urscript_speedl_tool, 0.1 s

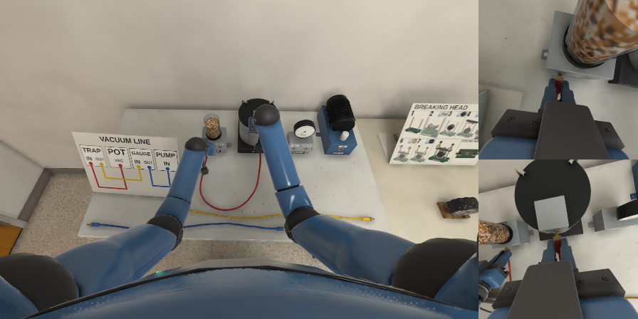R 81 687 545, 0 88 48, 100 0 -2, 14. L -147 838 542, 2 87 49, 100 -1 -3, 14. Base. Camera 898, 0 86 51, 100 0 0

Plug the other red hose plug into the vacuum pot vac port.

speedl(in_tool([0.017, 0.000, 0.009, 0.00, 0.00, 0.00]), a=5) # right
rq_move(254) # right
speedl(in_tool([0.012, 0.000, 0.018, 0.00, 0.00, 0.00]), a=5) # left
rq_move(255) # left
set_base([0.000, 0.000, 0.00])
